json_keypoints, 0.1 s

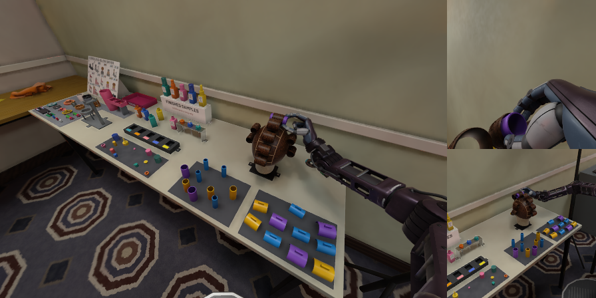R 643 -242 1015, 48 88 4, 75 -44 50, 26, tips 13 19 104, 20 58 105, 5 57 104, -9 36 47, -19 35 43. Base. Head 0 42. Camera 134 -5 1338, 74 0 -67, -1 -100 0
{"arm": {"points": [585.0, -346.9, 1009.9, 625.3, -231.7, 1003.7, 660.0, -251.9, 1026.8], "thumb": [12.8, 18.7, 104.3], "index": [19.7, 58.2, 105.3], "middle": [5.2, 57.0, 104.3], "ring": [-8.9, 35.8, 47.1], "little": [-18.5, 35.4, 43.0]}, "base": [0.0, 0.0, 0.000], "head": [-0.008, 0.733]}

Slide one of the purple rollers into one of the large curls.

{"arm": {"points": [585.9, -345.3, 1010.1, 631.5, -233.1, 1007.5, 655.4, -247.0, 1023.3], "thumb": [13.5, 29.7, 102.3], "index": [19.2, 52.4, 103.9], "middle": [5.2, 53.7, 104.0], "ring": [-9.0, 35.9, 46.8], "little": [-18.2, 35.4, 43.0]}, "base": [-0.1, 0.1, 0.000]}
